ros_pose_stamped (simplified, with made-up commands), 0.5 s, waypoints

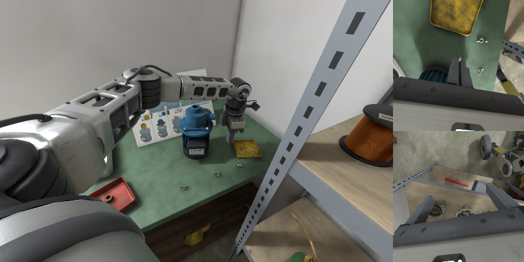R 13 -457 46, 0 0 -100, 0 100 0, 110. L 552 244 104, 0 0 -100, -71 -70 0, 2. Base. Head 39 39. Camera 107 54 519, 60 49 -63, 63 -78 0
right_pose: {position: {x: 0.0133, y: -0.4568, z: 0.0464}, orientation: {x: -0.001, y: 1.000, z: 0.000, w: 0.000}}
right_gripper: {position: 0.1100}
left_pose: {position: {x: 0.5524, y: 0.2439, z: 0.1041}, orientation: {x: -0.922, y: 0.387, z: -0.002, w: 0.001}}
left_gripper: {position: 0.0021}
base: {forward: 0.0000, left: 0.0000, turn_left: 0.000}
head: {pan: 0.681, tilt: 0.679}

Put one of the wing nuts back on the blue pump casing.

right_pose: {position: {x: 0.0132, y: -0.4567, z: 0.0463}, orientation: {x: 0.000, y: 1.000, z: 0.000, w: 0.000}}
left_pose: {position: {x: 0.5550, y: 0.3130, z: 0.2391}, orientation: {x: -0.813, y: 0.582, z: 0.002, w: -0.002}}
left_gripper: {position: 0.0000}
base: {forward: -0.0002, left: 0.0000, turn_left: 0.000}
